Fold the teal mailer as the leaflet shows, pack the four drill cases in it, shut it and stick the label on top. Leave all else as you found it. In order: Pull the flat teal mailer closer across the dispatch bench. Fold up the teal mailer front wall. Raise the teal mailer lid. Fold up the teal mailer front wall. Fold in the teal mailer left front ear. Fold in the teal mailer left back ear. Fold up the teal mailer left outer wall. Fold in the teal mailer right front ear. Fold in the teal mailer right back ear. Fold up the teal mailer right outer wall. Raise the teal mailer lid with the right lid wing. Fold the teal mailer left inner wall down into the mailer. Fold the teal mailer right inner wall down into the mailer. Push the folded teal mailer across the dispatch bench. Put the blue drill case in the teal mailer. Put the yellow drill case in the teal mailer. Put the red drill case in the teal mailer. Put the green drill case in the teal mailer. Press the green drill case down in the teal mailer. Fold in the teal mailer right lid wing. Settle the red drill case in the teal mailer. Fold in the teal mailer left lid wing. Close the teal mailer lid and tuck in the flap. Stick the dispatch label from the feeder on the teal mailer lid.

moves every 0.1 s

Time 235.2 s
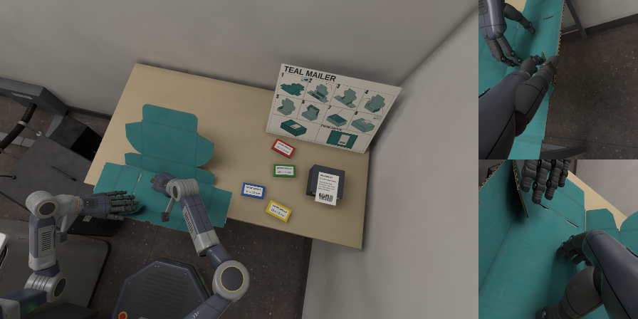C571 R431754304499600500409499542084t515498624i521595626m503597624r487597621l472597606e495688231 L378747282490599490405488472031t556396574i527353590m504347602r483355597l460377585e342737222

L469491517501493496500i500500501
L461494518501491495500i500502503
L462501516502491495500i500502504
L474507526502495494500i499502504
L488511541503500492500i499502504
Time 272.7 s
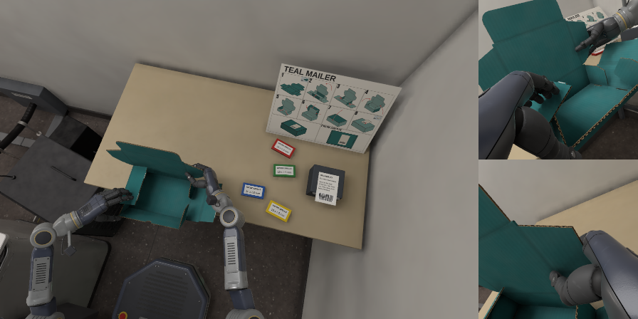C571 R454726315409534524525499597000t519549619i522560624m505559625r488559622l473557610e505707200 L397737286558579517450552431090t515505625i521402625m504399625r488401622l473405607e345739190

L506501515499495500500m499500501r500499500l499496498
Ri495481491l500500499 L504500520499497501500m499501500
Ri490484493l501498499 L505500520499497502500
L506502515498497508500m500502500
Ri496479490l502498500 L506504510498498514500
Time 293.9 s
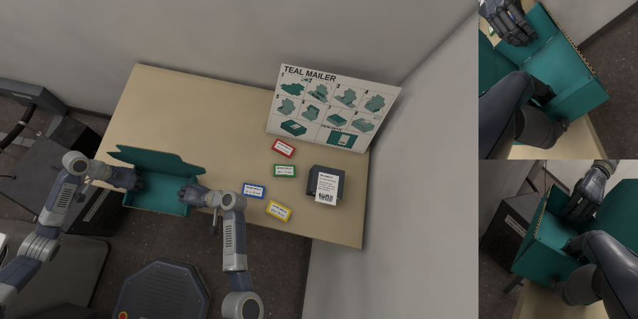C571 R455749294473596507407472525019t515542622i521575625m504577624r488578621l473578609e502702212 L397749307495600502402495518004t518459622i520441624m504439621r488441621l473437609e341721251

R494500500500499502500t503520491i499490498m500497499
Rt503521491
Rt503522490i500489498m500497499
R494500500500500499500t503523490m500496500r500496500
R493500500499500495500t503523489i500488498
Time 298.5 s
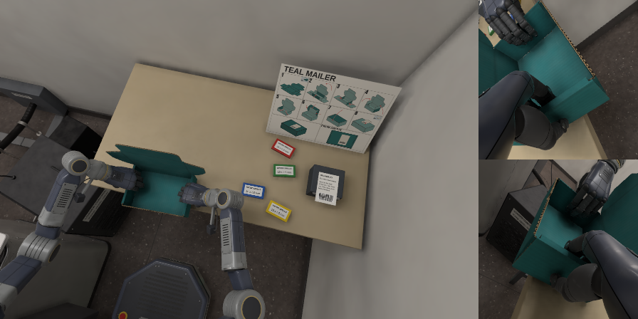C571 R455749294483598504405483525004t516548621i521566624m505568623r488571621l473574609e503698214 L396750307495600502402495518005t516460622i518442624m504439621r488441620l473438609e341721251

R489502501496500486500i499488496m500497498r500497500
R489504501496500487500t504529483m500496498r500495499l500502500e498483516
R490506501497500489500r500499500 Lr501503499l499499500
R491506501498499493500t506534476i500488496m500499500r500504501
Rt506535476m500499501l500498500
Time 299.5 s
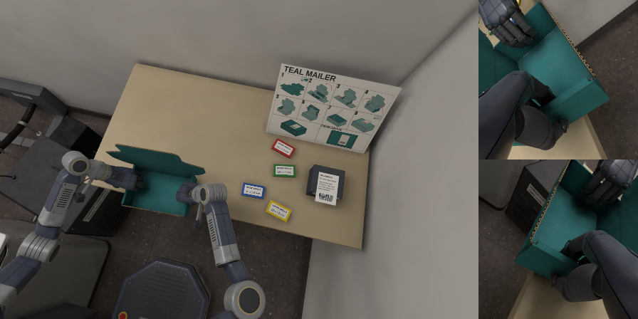C571 R455749294505600499404506526004t516548621i521565623m505568623r488570621l473574609e504690220 L396749307495600502402494518005t516460622i518443624m504439621r488441620l472437609e342721251

R506503507r500503501l500499500 L516502508
R513503509499501500500t506533477r500501500 L523502510500502500500
R518503511t505532478i499486496r500498500 L528502511500502500500t504465480r500501500l500501500
R520503511500501500500l500501500 L531502513500502500500
R521503512501502500500r500499500 L531502514
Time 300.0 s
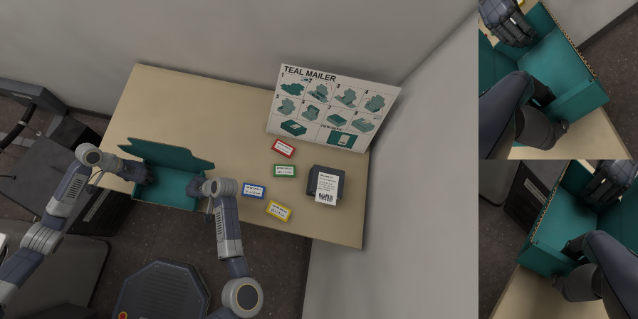C571 R465749300505600498404506528004t516548621i521566623m505569623r488571621l473574609e502689222 L406749314494600501402494520005t516461622i518444624m504439621r488442620l472438609e348714258

R520503512m500497499r500502500e495495509 L530502513500502499500
R518503511500501500500t506532478l500499500 L528502511500502499500
R515503509r500499500 L525502509
R509503507r500496499 L519502506501502499500t505465480r499500500l500499500
R504503505500500500500t504524486i500490497m500498499r500497499 L514502503t503474488i501516493r499500500
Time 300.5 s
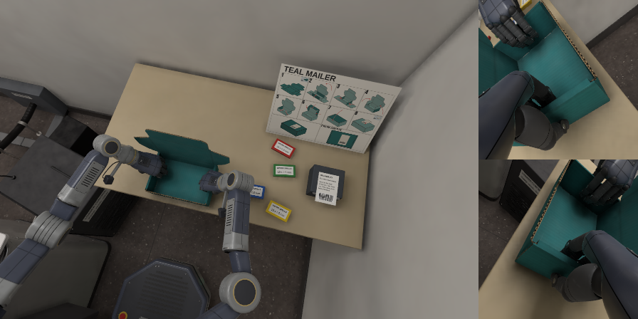C571 R476749305505600498405505530004t516549621i521566623m504569623r487571621l473573609e500687226 L418749321494600501403494523005t516461622i518444624m504439621r488442621l472438609e358703264

Rt501507497i500497500m500499500r500501500 Lt501492497i501505498r501500500l500499500
Rt500499500i500501500m500501500r500503500l500501500 L506502499500500500500t500501500i500499500m500499500r501499500
Rt500498499i500502500m500503500r500504500l500503500 L504502498t500501499i500497500m500497500r501498500l500498500
Rt500498499i500504500m500504500r500505500l500505500 Lt500501499i499495500m500496500r500496500l500497500
R497501499500500500500t500496500i500505501m500505501r500505500l500505500 Lt500502500i500494501m500495501r500494500l500495500
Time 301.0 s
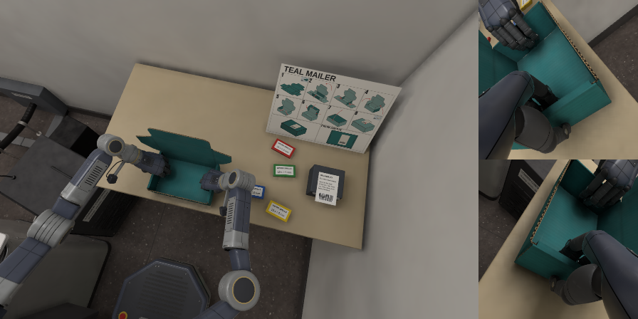C571 R477750306505600498405505530012t516543622i521569623m504572623r487575621l473576609e500687226 L420750321494600501403494523014t516468623i518441624m504436621r489439621l473435609e360702265

R498499499t500482502i500506501m500504501r500503500l500503500 Lt499509500i501490501m500491502r499490501l500491500
Rt500478502i500503501m500502501r500499500l500499500 Lt498511501i502491501m500493503
Rt500484501i500500501m500499501r500496500l499496500 Lm500497502r499494501
Rt500494501i500497501m500497501r500494500l499495500 Lt500503501i501497501
Rm500496501 Lm500501501
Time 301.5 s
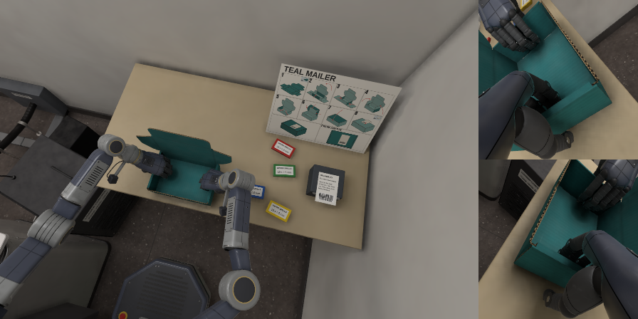C571 R476750306505600498405505531036t515522624i521572625m504574625r487574621l472575609e500687226 L421750321495600501403494523035t515479624i520430625m504429624r487429622l473426609e360702265

Lt500498500i501499500
R499494499 L499495499500500499500t500499500
R499475500501501503500 L499475498499497496500
R499457501502501506500i500501500r500501500 L498456496499495493500
R500450499503502508500m500501500e509484496 L495449494499494492500e486501502
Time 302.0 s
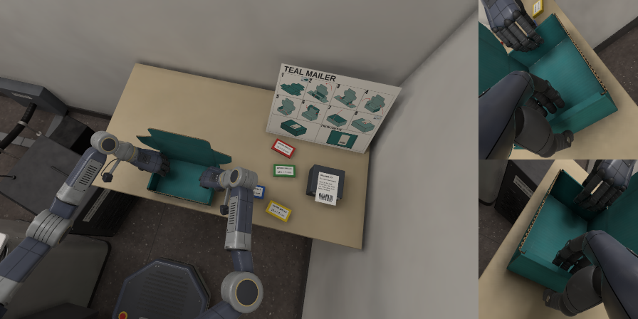C571 R476740306500600500405501531034t515522624i521571625m504571625r487572621l472574609e502685225 L421740321500600501402500519034t515478624i521429625m504429625r487428622l473426609e357703265

R499454493503504507500t500496500i500504500m500504500r500504500l500503500e513487490 L490453492498493491500m500499500
R499471478502509504500e522497471 L476468488497492491500
R498486463501513503500e527507454 L463482484497492491500
R497492455501515502500t500496500i500504500m500504500r500504500l500504500e525510445 L456487481497491491500
R496493452501517502500t500498500i500502500m500502500r500502500l500503500e520509443 L453488479496491491500i500499500r500499500l500499500
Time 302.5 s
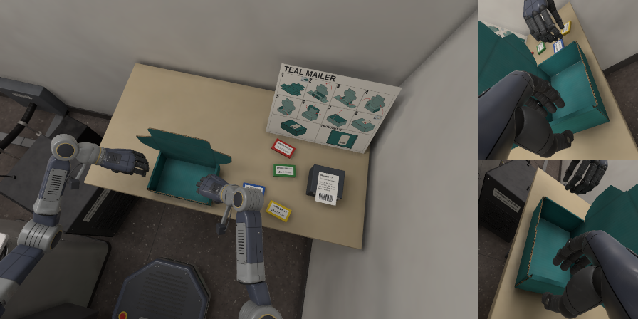C571 R476725293493600505413492549043t515518624i521576625m504576625r487576621l472578609e515684205 L407723314518598498402518503034t515478624i521429625m504428625r487428622l473426609e344714258

R495493451501517502500t500494500i500506500m500506500r500506500l500505500e514507442 L451489479496491490500
R495494451501517502500t500498500i500502500m500502500r500502500l500502500e508506442 L451489480497490490500
R496494452501517502500t500493500i500507500m500507500r500507500l501505500e503505442 L451488480497490490500
R496493452500517502500t500498500i500502500m500502500r500502500l500502500e499502443 L451489480496491490500t500501500
R496493452500517501500t500492500i500507500m500507500r500507500l500508500e494500442 L452489480496491491500
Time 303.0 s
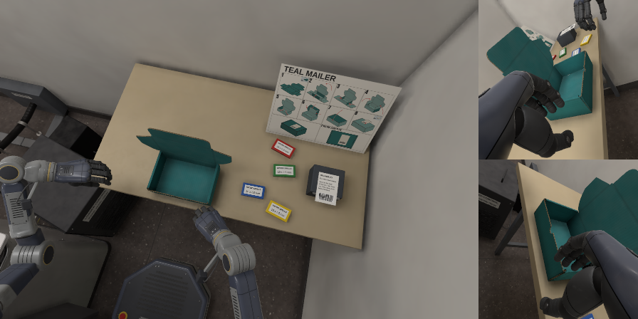C571 R474722266492599510435488575057t515511624i521583625m504583625r487583621l473584609e518686170 L381716303537593498408536484035t515478624i521428625m504428625r487427622l473425609e334726244

R497494453501516501500e488499443 L452488480496490491500
R497495468500510501500e490500462 L451488480496490490500e479508479
R498498488e496500488 L452489480497491490500e472506477
R499500499499500500500 L468493487498494494500e481503484
R500501501500500500500 L489498496e493500495
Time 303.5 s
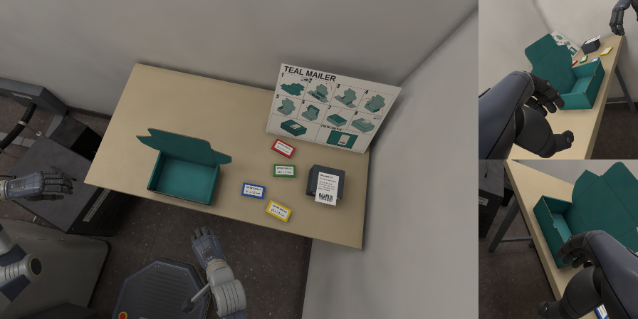C571 R473720253493599511448487584067t515506625i521588625m504588625r487588621l473591608e514686153 L357710293552586501420549467036t515479624i521428625m504428625r487427622l473425609e324730233

hold
hold
hold
hold
R499499499 L498500499
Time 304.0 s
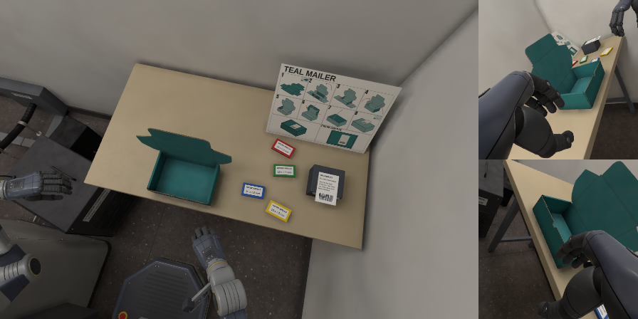C571 R473720253493599512448486584067t515506625i521588625m504588625r487588621l473591608e514687153 L358710293552586501419549467036t515479624i521428625m504428625r487427622l473425609e324730233

R500499498 L498499499
L499499499500500499500
hold
hold
hold
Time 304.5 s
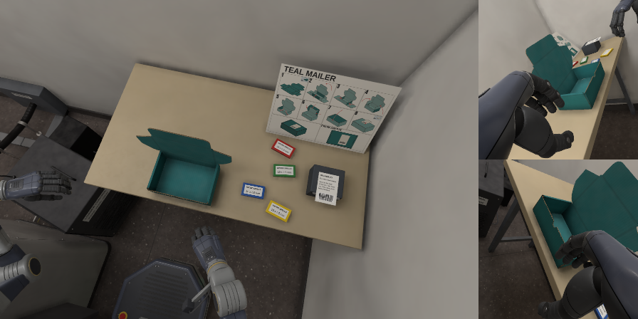C571 R473720252493599512448486584067t515506625i521588625m504588625r487588621l473591608e514687153 L357710293552585500420549467036t515479624i521428625m504428625r487427622l473425609e324730233

B505497500
B516491500
B529484499
B540478499
R504503504 B547474499
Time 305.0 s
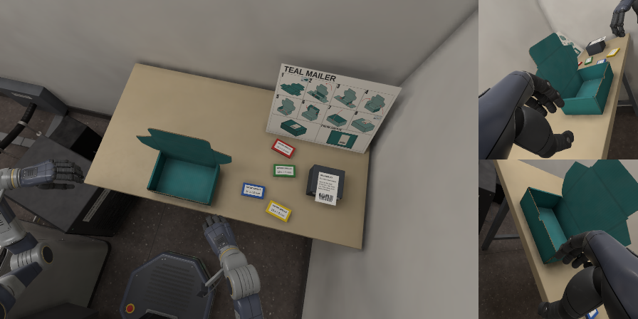C571 R484720264493599512448486584067t515506625i521588625m504588625r487588621l473591608e523687163 L368710305552585501420550467036t515479624i521428625m504428625r487427622l473425609e333730243

B550472499
B549473499
B544476499
B536480499
B526485499
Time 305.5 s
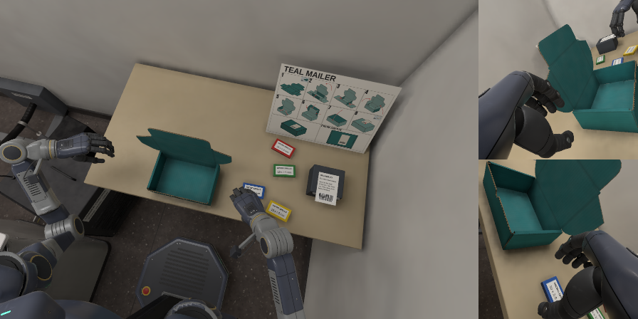C571 R503720285493599512448486585067t515506625i521588625m504588625r487588621l473591609e542687183 L388710326552585500419549467036t515479624i521428625m504428625r487427622l473425609e352730264

B513492500
hold
hold
hold
hold
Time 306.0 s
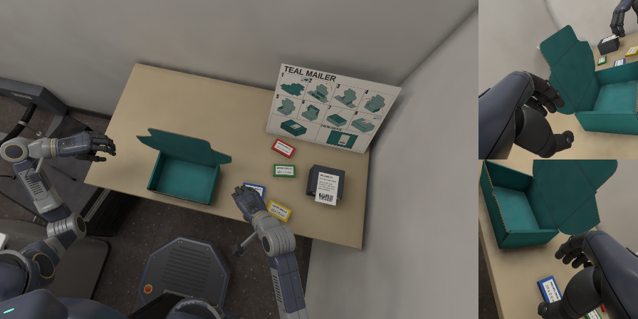C571 R504720285493599512448486585067t515506625i521588625m504588625r487588621l473591608e545686186 L388710327552585500420550467036t515479624i521428625m504428625r487427622l473425609e355730267

hold
hold
hold
hold
hold
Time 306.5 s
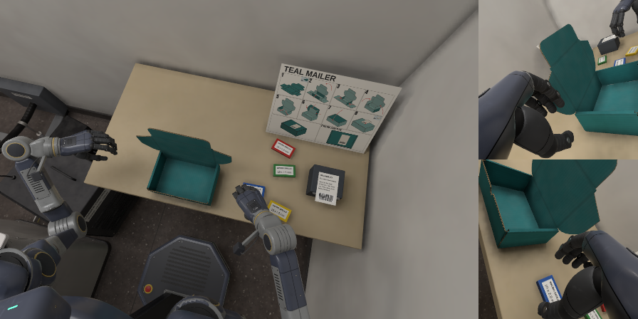C571 R504720286493599512448486585067t515506625i521588625m504588625r487588621l473591608e545687186 L389710327552585500420549467036t515479624i521428625m504428625r487427622l473425609e355730267

R500500501500501500500i500501500
R503504508499508500500t500499500m500501500r500501500
R506508514498515499500i500502500m500502500r500502500l500501500
R508509516497518499500t500499500i500501500
R508509517497519499500t500499500i500501500l500501500
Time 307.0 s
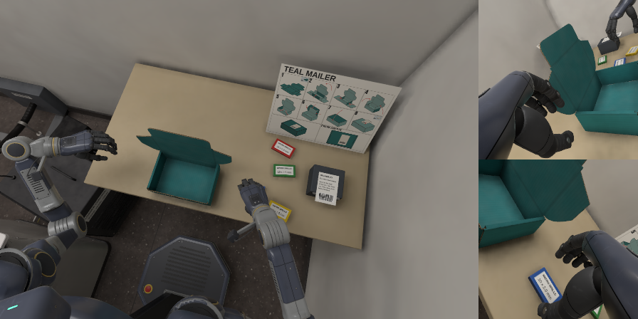C571 R508724292496600509469490595070t515504624i521589625m504589625r487590621l472592608e547685191 L389710327552585500420549467036t515479624i521428625m504428625r487427622l473425609e355730267

R507510517497519499500
R507509517498519500500t500499500i500501500m500501500r500501500l500501500
R508509517498519499500t500499500i500501500
R508510517497518499500t500498500i500502500m500502500r500502500
R506516515497517499500i500501500m500501500l500501500e500508525
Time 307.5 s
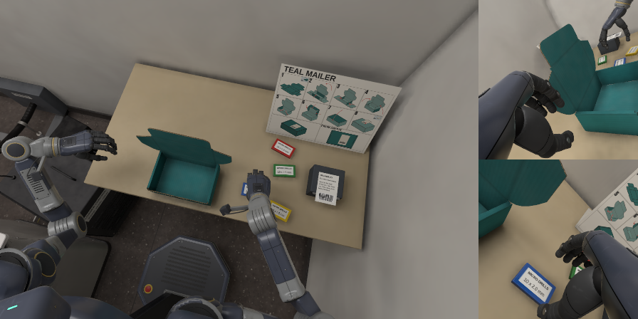C571 R512730302499600504504496600073t515503625i521591625m504591625r487592621l472593608e549688203 L389710327552585500420549467036t515479624i521428625m504428625r487427622l473425609e355730267

R506523513498515499500t500499500e497512520
R503533507499509500500e494518509
R500537501
R500524499
hold
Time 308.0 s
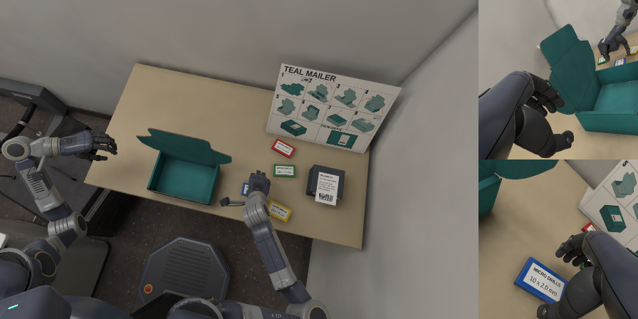C571 R514745305500600502515498599074t515502625i521591625m504591625r487592621l473592608e546696207 L389710327552585500420549467036t515479624i521428625m504428625r487427622l473425609e355730267

hold
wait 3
R500499500
hold
hold
hold
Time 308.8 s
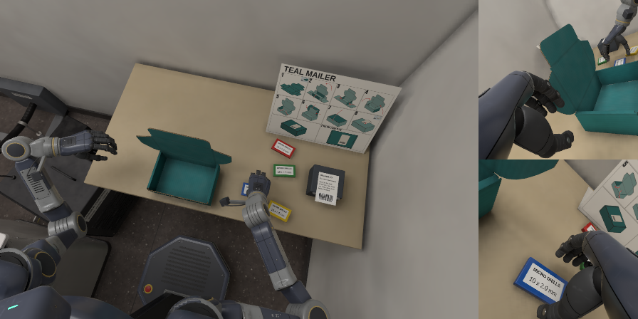C571 R514745305500600502515498599074t515502625i521591625m504591625r487592621l473592608e546696207 L389710327552585500420549467036t515479624i521428625m504428625r487427622l473425609e355730267

R498511501500502500500
R497521503500504500500
R498522502
R499518500
R500511499
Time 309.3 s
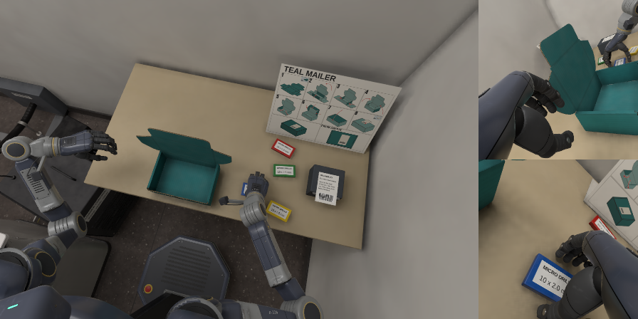C571 R513754307500600502518498598074t515502625i521591625m504591625r487592621l473592608e543702208 L389710327552585500420549467036t515479624i521428625m504428625r487427622l473425609e355730267

hold
hold
hold
Rt501500500
Rt501504500i500495500m500496500r500495500l500496501
